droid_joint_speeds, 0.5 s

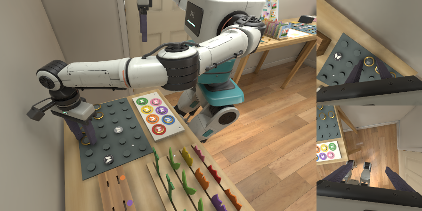R joints 116 40 -88 117 -63 97 -101, 348 -134 1030, 0 0 -100, 0 -100 0, 128. L joints 90 37 -100 56 -85 81 -100, 598 336 823, 0 0 -100, 88 -47 0, 50. Torso joints 307. Base. Camera 398 703 1285, -12 -74 -67, -99 14 2

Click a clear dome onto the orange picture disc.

[0.00, 0.00, 0.00, 0.00, 0.00, 0.00, 0.00, 0.00, -0.01, 0.00, 0.00, -0.01, 0.00, 0.00, 0.00, 0.77, 0.000, 0.000, 0.000, 0.000]
